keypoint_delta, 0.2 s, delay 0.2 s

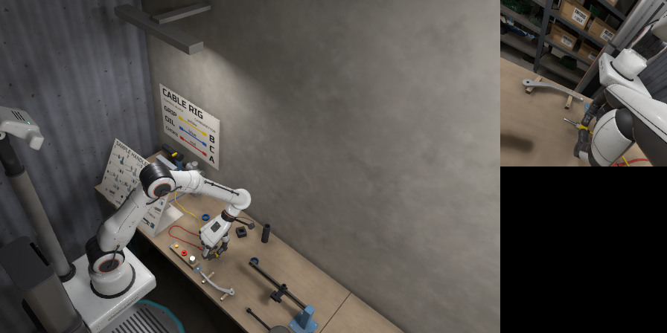R -44 1411 940, 3 100 -6, -81 -1 -59, 0, tips 24 52 154, 26 79 156, 9 62 92, -14 58 82, -30 58 74. Base. Camera 1439, 5 68 74, 100 -8 0

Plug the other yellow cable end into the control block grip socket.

R499496501502499498503499497t503514494i502488493m500502498r499502498l500501498 B500500500
